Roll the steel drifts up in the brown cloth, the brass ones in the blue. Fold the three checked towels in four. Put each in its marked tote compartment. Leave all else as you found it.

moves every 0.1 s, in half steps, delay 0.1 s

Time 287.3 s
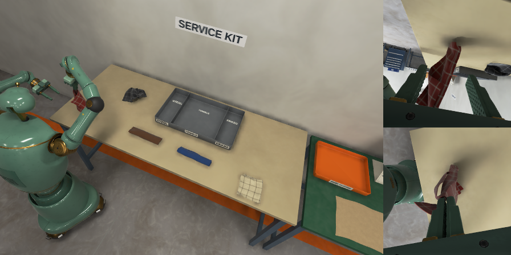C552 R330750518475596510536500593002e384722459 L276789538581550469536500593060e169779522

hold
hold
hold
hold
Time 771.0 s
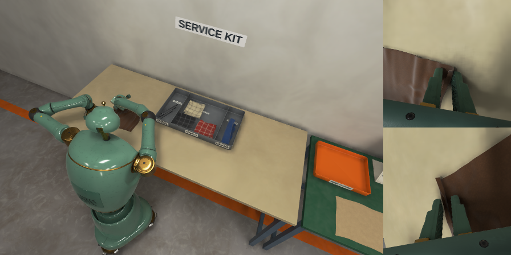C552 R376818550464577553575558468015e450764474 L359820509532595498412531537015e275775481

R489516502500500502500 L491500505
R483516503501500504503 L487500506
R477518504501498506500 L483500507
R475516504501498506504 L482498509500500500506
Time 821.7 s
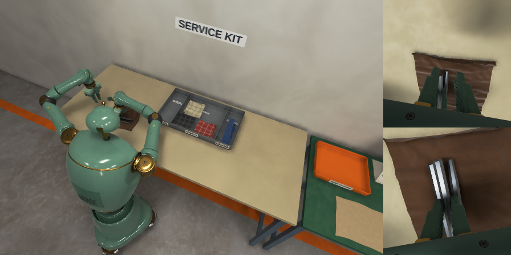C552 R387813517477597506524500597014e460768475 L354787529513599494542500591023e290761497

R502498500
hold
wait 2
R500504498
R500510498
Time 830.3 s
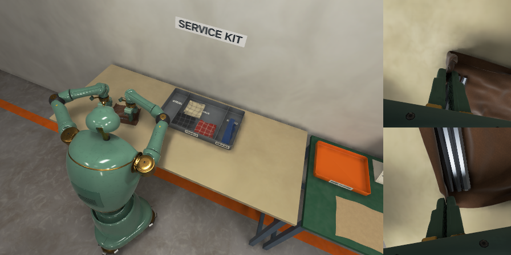C552 R411810508488597480523523595003e472767473 L368811517501597476523523595006e300766506

R503506517493500503500e483516505 L503506517492500501500
R504512515494500501500e483518505 L504512515492500501500
R502516512492500501500e481522503 L504518513491500503500
R500518510492500501500e481522503 L502518511493500503500
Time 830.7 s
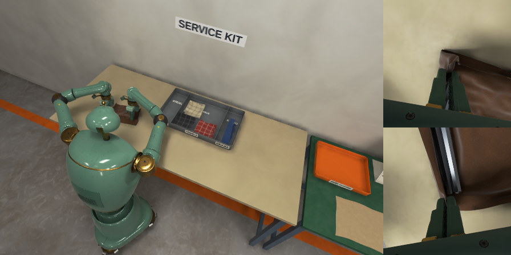C552 R412812512486596474523529593003e468771474 L369813520500595470523529593006e303767508

R503516509494500501500e483520503 L503516509494500501500
R501510504496500501500 L501510504496500501500
hold
hold
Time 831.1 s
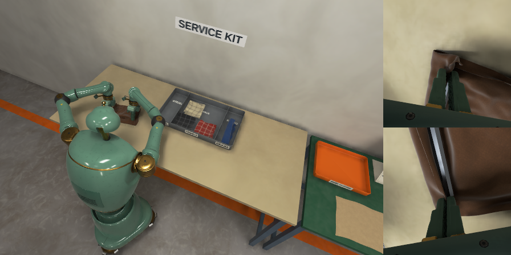C552 R413816514485594468522534591003e465775475 L370817523499594465523534591006e305769510

hold
R500500498
R500500500496500501500 L500500500496500501500
R500500502489500502500 L500500502489500502500
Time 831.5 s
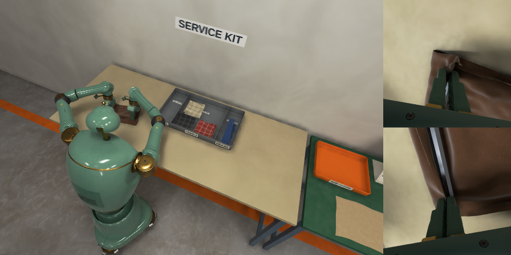C552 R412816514485594469522534591003e465775475 L370817523498594465523534591006e306769510

R499500504489500502506 L501500504489500502503
R502500502 L501500504
R502498502502500498507 L502498502502500498507
R502498502504500499500 L500498502504500499500
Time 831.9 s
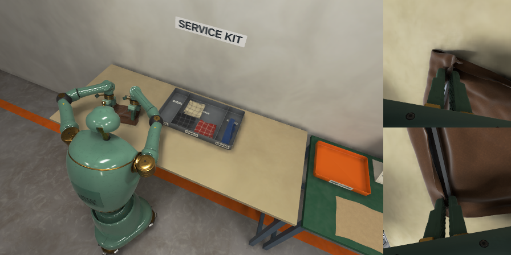C552 R413816514484591463522540589007e461774475 L370817524497592460522540589008e308769511

R501500506511500498500 L501500506509500497500
R502502514517500497500 L504500515517500497500
R503500521521500495500 L505500519521500495500
R503500521523500496500 L505500521523500494500
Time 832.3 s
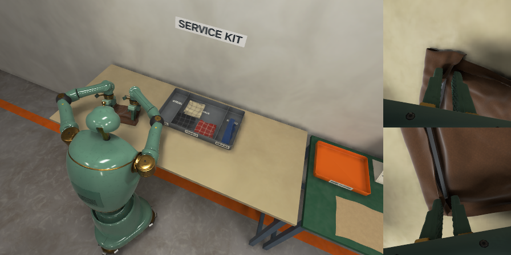C552 R413816516486594470522533592015e463775475 L370817526499594466523533592016e307769510

R503502519519500495500 L503502519519500495500
R502504512515500496500 L504504513515500496500
R501506508511500498500 L503506509511500498500
R501506508508500499500 L501506506509500497500
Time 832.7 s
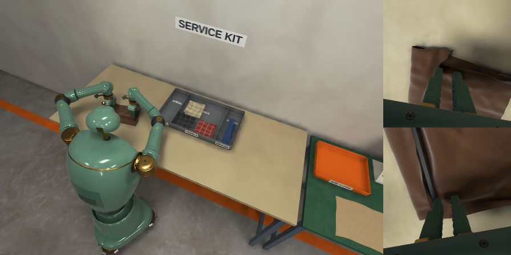C552 R414817521489598483523519595015e465776475 L371818530502598480524519595016e305771509

R503496509508500499506 L501496508509500497505
R502478511511500498500 L502478511511500498500
R504464511511500498506 L502464511511500498509
R504460511509500497500 L502460511508500499500
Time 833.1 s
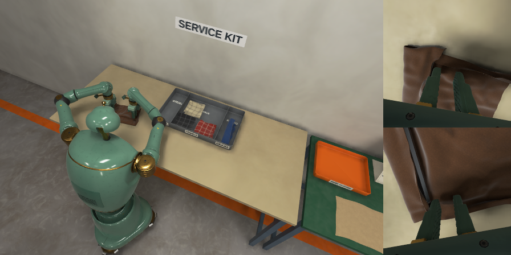C552 R414816523490599490524512596021e466776475 L372817532504599487524512596021e304771509

R503470509507500497500 L500470510506500499500
R499486504 L501486504
L500496500
R500498500
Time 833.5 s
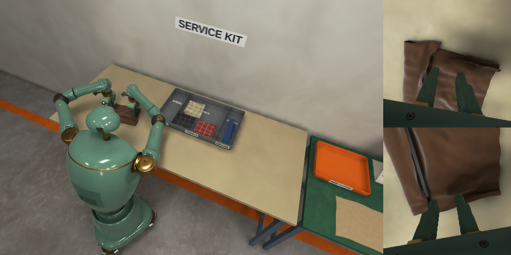C552 R415810525492600495524507597027e465772475 L372811534505600492524507597026e304768509

hold
hold
R502498502500530498500 L499498504
R505496509501558496500 L501498508502500498500
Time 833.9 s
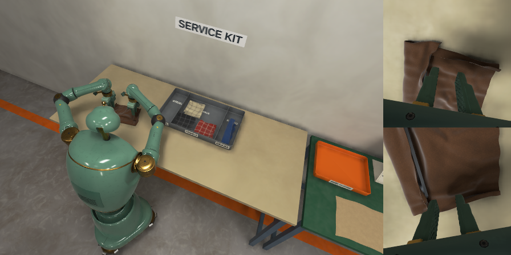C552 R415810525492600495524507597027e465772475 L372811534505599491524507597026e304768509

R506494511501568496500 L502496511505498497500
R504494511499570496500 L502496512
R504494511499570496500 L500496512502500498500
R504496511501568494500 L500498510502500498500
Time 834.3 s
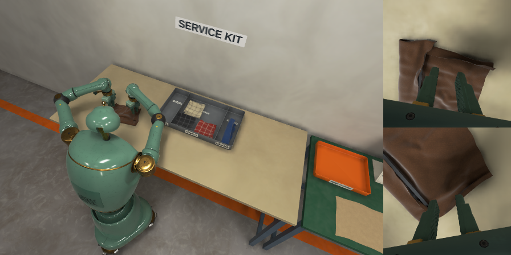C552 R416809527493600498566506575027e465768474 L372810536507600493524505597026e305768509

R507494509501568494500 L502496511503500496500
R505494509501568496500 L502496511505500497500
R505494509501568496500 L500496512
R505494509499568494500 L500498512502500498500
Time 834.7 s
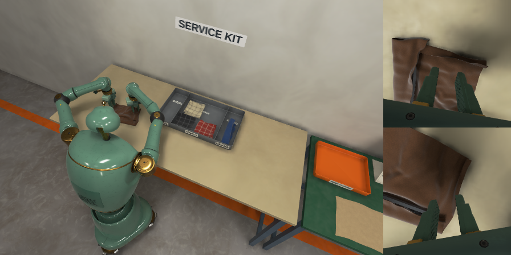C552 R417808530496600500595504532027e464763474 L373810539509600495524503597026e305769509

R505494509499568494500 L502498511502500498500
R506494511501568496500 L502498511502500498500
R504498511500568500500 L502498511502500498500
R502500511497568504500 L503500509502500500500
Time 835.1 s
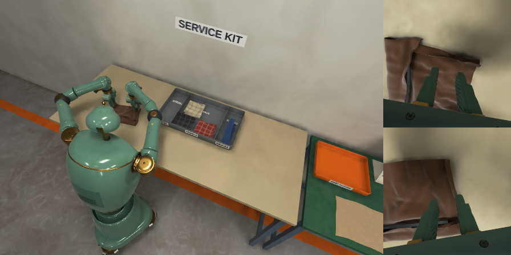C552 R418807532499600500598501480027e460760474 L373810542510599497524501597026e305769510

R498502512497568506500 L505500509
R498504512497568504500 L505500509
R498504512497568506500e491512503 L504500511502500502500
R500502512497568506500e496512501 L502500511
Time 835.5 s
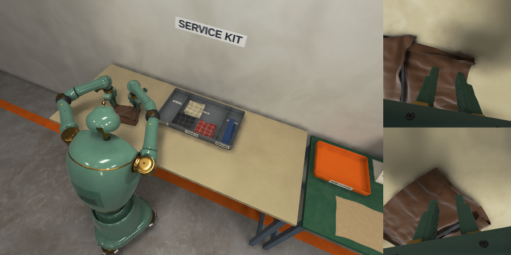C552 R418808535496600498575502434027e457759474 L374810544510600497524500597026e307769510

R502504512497568506500e498510502 L505500509
R500504512497568506500e500510502 L505502509e510494504
R498504512497568506500 L505502509500500502500
R500502512497568504500 L503500509
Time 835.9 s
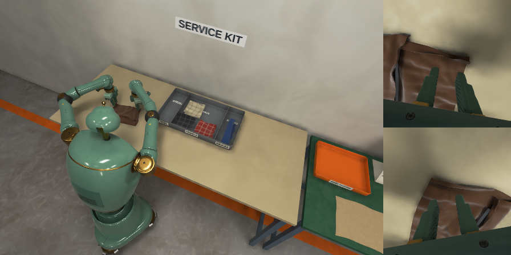C552 R418809538490600499532502405027e456762474 L375810547508600498524500597026e309769511

R500502512497570504500 L503500509502500502500
R500504512499564506500e506508503 L505502509
R500512512499540504500 L507510509502500502500
R500520512500514502500 L508520511501500504500
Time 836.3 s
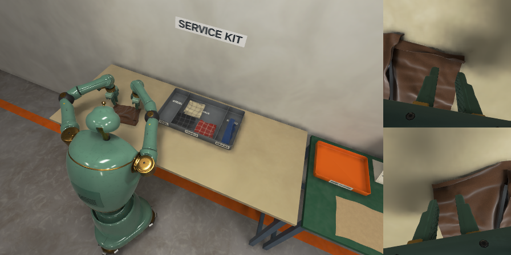C552 R418810541487599503482500402027e456763474 L376811549507600498524500597026e311768512

R496524512502500502500 L508526511501500504500
R498522512 L509522509501500504500
R499512506 L508512503
L502502500
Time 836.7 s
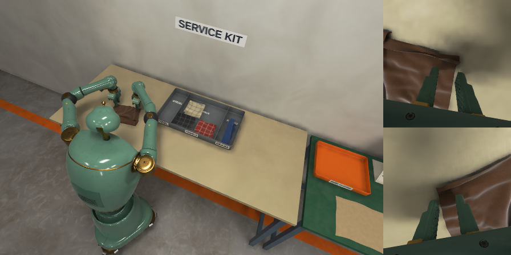C552 R418815544485599503476500403027e453767475 L378816551504600499524500597026e315770514

hold
hold
hold
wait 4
R500506498 L498506498
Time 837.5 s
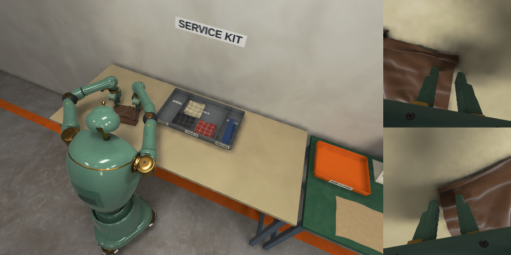C552 R418816544485599504476500403027e452767475 L378816552503600499524500597026e315770514

R498514498 L498512500
R498516500498500498500 L500516502
R498514500 L500516502
R498512498 L500514500
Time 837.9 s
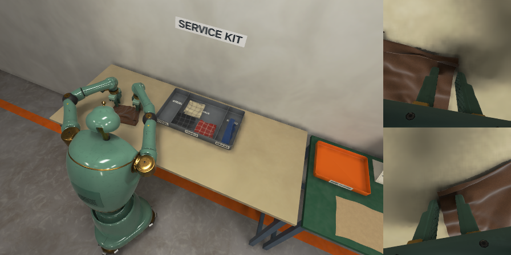C552 R418819544486599503476500403027e452768475 L378819552503600499524500597026e315772514

R500508498 L500510498
R500506498 L500508498
R498506498500500500495 L500506498500500500495
R500504500 L500504500
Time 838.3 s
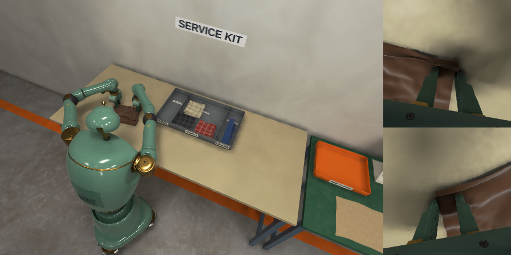C552 R418821544486599503476500403027e452770475 L378822552504600499524500597026e315773514

R500502502500500500495 L500504502500500500495
R500502502
R499502504500500500496 L502504502500500500494
R501502504 L501504504
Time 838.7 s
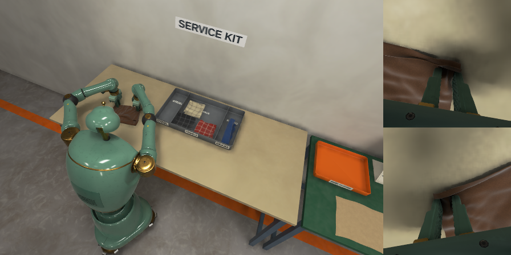C552 R418821544486599503476500403013e451770475 L378822552503600499524500597012e315773514

R501502504500500500497 L499504504502500500497
L499504504
R499502504502500500497 L499504504500500500497
L501504504
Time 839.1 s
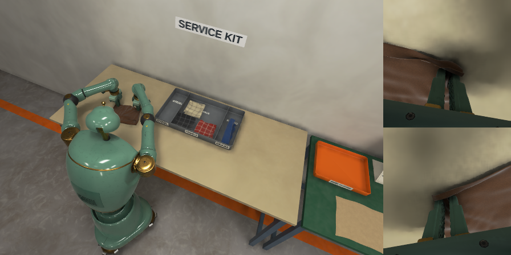C552 R418821545486599503476499403006e448770475 L378822553503600499524500597002e316773514

R501502504
R501502504 L499504504
R499502504 L499504504
hold
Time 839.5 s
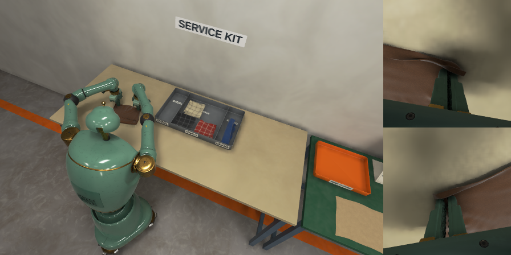C552 R418821545486599503476500403006e448770475 L378822554503600499524500597002e316773515

hold
hold
R499488494 L497488491
R499474484 L496472485
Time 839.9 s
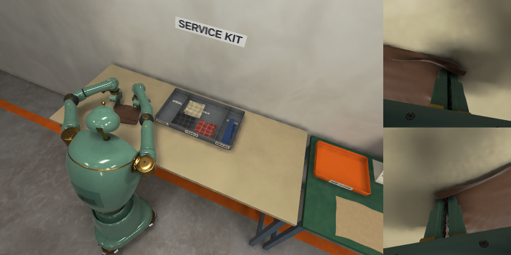C552 R418821545486599503476500403006e447770475 L378821554503600499524500597002e316773515

R499464480500500498490 L497462483
R497462481502500498500 L497462483500500498500
R496464485 L496466485
R498464486502500500500 L496466487500500498500
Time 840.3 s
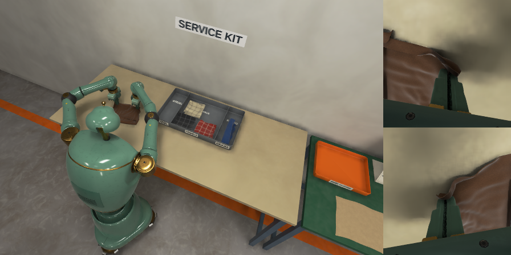C552 R417813542487599505476502403003e455766475 L377814550504600499524500597002e314770514

R498464486502500498500 L498464486
R496464485e511470492 L496464485
R496464485502500498500 L496466485500500498500
R497464483 L497466483
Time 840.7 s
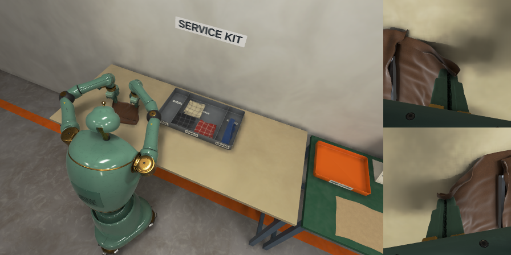C552 R417806539488599507476504403003e459760474 L377807548505600500524499597002e312766512

R494468475502500500500 L496470477
R493474467502500498500 L493474468500500498500
R493474465 L491476464
R491474464502500498500 L491474464500500498500
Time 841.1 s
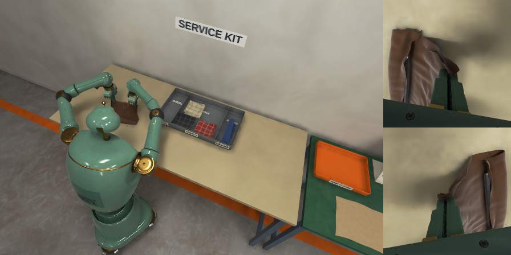C552 R415799533489599509476506403003e464755472 L375801542507600500524498597002e309763511

R491474464 L491476466500500498500
R492476462 L491476464
R490484460502500498500 L492484462500500498500
R490492460 L492492460
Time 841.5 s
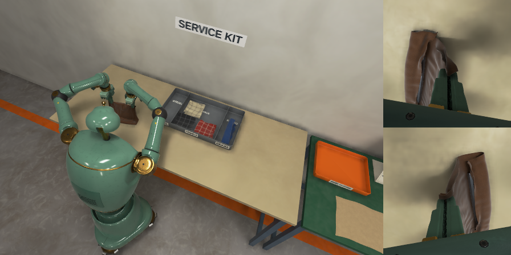C552 R413794526490599510476508403003e469750470 L373796535508600501524497597002e305760508

R490496458502500498500 L490494460498500498500
R490496458 L490494460
R490494458500500498500 L490496460500500498500
R492496460502500498500 L490498460500500498500
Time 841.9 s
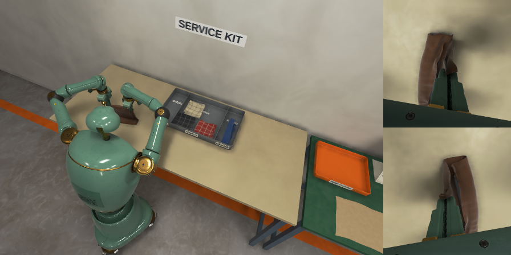C552 R411793517491599513476510403003e473746467 L371795526509600501524497597002e300759505

R492504460502500498500 L492504462
R492512462502500498500 L493510465
R491516464 L491514464500500498500
R491516464502500498500 L491516464
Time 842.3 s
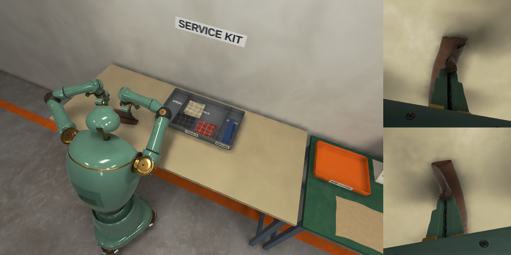C552 R409795508493599515476512404003e476743465 L370796518510599501524496597002e296760502

R490516462 L491516464498500498500
R492516462502500498500 L491516466498500498500
R495520469502500498500 L493520470500500498500
R494524475502500498500 L494524475
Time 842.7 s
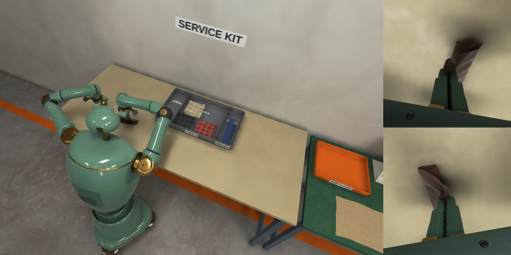C552 R407799501494598516476515404003e477743464 L368800511512599502524496597002e292762499

R494528477502500498500 L496526477500502498500
R496528477 L495526479
R496528477502500498500 L493526479500500498500
R496528477 L496526477
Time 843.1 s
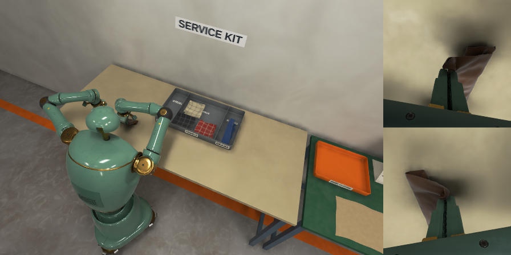C552 R406805496495598518476516404003e477743465 L366806506513599502524495597002e289765497

R495530481 L497528481498500498500
R496530487500500498500 L496530487498500498500
R498532489 L498530489498500498500
R498530488 L498528489501500496500
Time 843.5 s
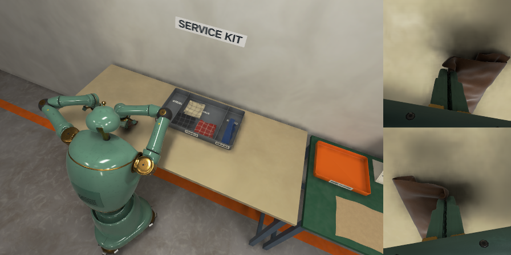C552 R405812493496598519476517404003e476745466 L366813503515599501524495597002e286768495

R499524492500500498500 L499524494
R501518496 L499518496498500498500
R500516498 L498516498498500498500
R500514500 L500514500
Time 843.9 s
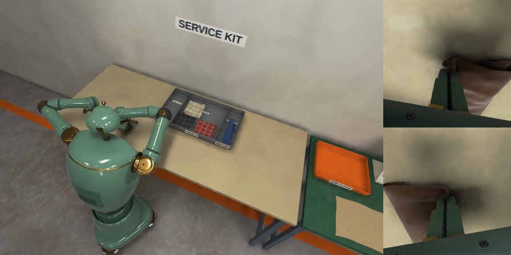C552 R405817491497598519476517404003e476748467 L365818502517599501524495597002e285771494

R500508500 L500508498500500498500
hold
R500500498
hold
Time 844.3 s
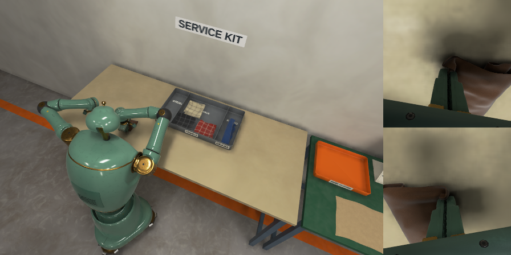C552 R405819491497598519476517404003e475749468 L365819502518598501524495597002e284772493

hold
R498500498496500499500 L498502498497500504500
R499502496492500501510 L499504496493500505506
R499504494491500503506 L501504496491500505500
R499502494494500501512 L499502494491500505507
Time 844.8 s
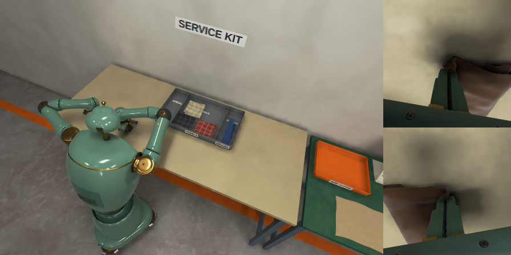C552 R405819491497599515476514404003e475750468 L365820501516599499524498597007e285772494

R499498494494500501500 L499500494491500505500
R497498493494500501500 L499498494491500505500
R498500488491500503500 L498500488491500507500
R495500479489500502500 L495500481489500508500
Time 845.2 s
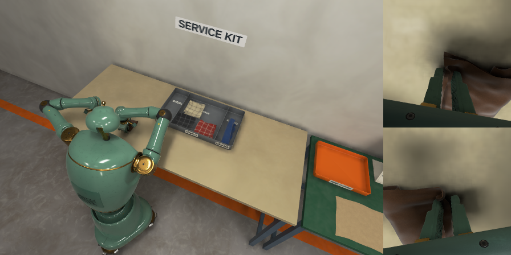C552 R405819490496599511476509403015e476751468 L365820500513599492524505597014e286772496

R494500475489500502500 L495500479485500508500
R495498479489500502505 L495496481487502508505
R502486488 L493486491
R510474500498500502505 L492474501500500500505
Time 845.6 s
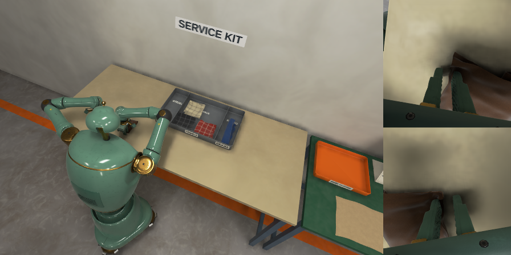C552 R404820486494600503476501403020e476752469 L364820496507598482524516596019e289771498

R514468502 L491468505504498499500
R513470506500500500511 L492470511506500499511
R517476523 L496476526506500499500
R522484538500500500511 L498484540511500498511
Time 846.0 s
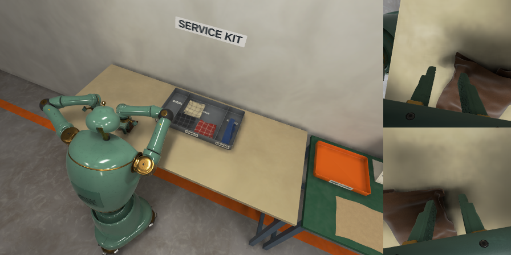C552 R406814486493600502476500403036e479749467 L362814498507599484524514596035e287769496

R523488546 L498488548512500498500
R523488546500500500512 L498486548512500498512
R523488546 L498486548512500498500
R523488544 L499488544511500498500
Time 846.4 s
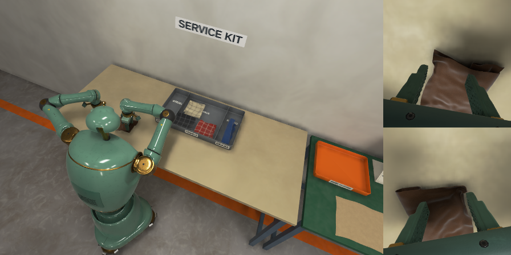C552 R411810496493600502476500403059e481750466 L362811507509599492524506597058e287768496

R514492527 L500492528506500499500
hold
hold
hold
